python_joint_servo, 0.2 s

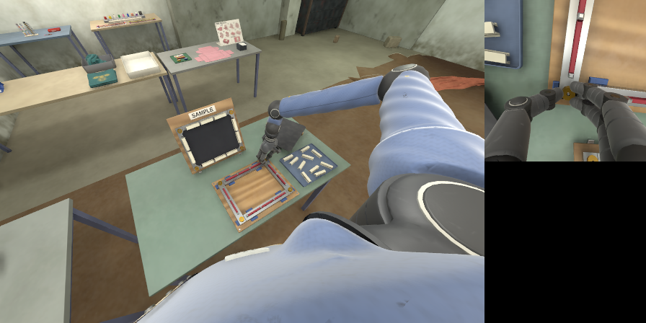R joints 82 59 -112 103 -62 -10 30, 658 -428 50, 0 3 -100, -21 98 3, 10, tips 0 -15 175, 15 17 177, -15 19 177. Torso joints 914. Base. Camera 126 -39 872, 56 -23 -80, -39 -92 0
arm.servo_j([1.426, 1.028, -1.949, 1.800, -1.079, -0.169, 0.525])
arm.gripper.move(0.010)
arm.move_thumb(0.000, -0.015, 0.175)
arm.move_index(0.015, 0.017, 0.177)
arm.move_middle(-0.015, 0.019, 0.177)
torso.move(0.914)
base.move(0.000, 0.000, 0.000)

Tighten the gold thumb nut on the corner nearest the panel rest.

arm.servo_j([1.427, 1.028, -1.948, 1.806, -1.077, -0.172, 0.691])
arm.gripper.move(0.000)
arm.move_thumb(0.000, 0.020, 0.153)
arm.move_index(0.015, -0.009, 0.164)
arm.move_middle(-0.015, -0.011, 0.163)
